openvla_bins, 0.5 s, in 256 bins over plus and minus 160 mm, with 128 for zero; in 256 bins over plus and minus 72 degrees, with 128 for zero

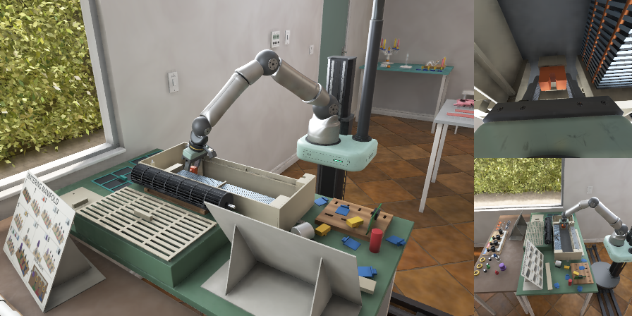R -194 53 1464, -26 79 56, -58 34 -74, 49. Base. Camera 688, -2 -92 -40

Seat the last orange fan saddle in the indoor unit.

128 137 132 128 128 128 90 128 128 128
